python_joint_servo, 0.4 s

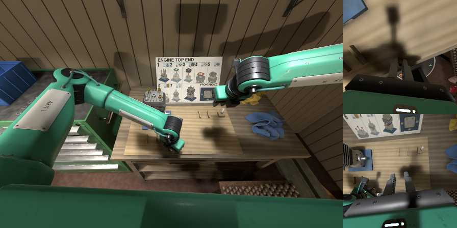R joints 128 45 -126 131 -100 60 77, 508 -181 265, 41 7 -91, 16 -99 0, 23. L joints 85 17 -115 116 -107 68 69, 401 12 24, 0 0 -100, -56 -83 0, 12. Torso joints 656. Base. Head 2 50. Camera 131 2 642, 64 3 -77, 4 -100 0
right.servo_j([2.240, 0.786, -2.207, 2.288, -1.740, 1.047, 1.342])
right.gripper.move(0.023)
left.servo_j([1.488, 0.297, -2.012, 2.021, -1.865, 1.195, 1.204])
left.gripper.move(0.012)
torso.move(0.656)
base.move(0.000, 0.000, 0.000)
head.move(0.041, 0.878)

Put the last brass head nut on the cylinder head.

right.servo_j([2.242, 0.786, -2.206, 2.289, -1.738, 1.048, 1.342])
left.servo_j([1.541, 0.339, -1.965, 2.056, -1.802, 1.234, 1.362])
left.gripper.move(0.000)
